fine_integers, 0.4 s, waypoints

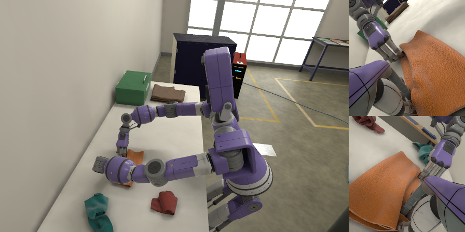R 598 -140 17, 0 3 -100, 7 100 3, 9, tips 14 31 124, 21 58 125, 4 53 125, -12 51 122. L 627 36 18, 9 -5 -99, 6 100 -4, 0, tips 15 -37 125, 21 -54 126, 4 -49 126, -13 -52 122. Base. Camera 318 872 991, -1 -84 -54, -99 -5 9
59818,-14009,1687,1063,31358,479,939,1444,3129,12427,2086,5813,12503,375,5323,12545,-1235,5105,12211,62740,3631,1756,840,30496,-705,0,1458,-3662,12524,2094,-5437,12643,414,-4881,12562,-1281,-5189,12194,0,0,0

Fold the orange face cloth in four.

59736,-14028,1172,1109,31390,495,0,1532,3943,12411,2085,5142,12518,364,4812,12531,-1232,4745,12204,62703,3652,1237,878,30527,-666,32,1867,-6747,11176,1975,-3475,11803,460,-3932,12087,-1279,-4696,12189,-7,-11,0
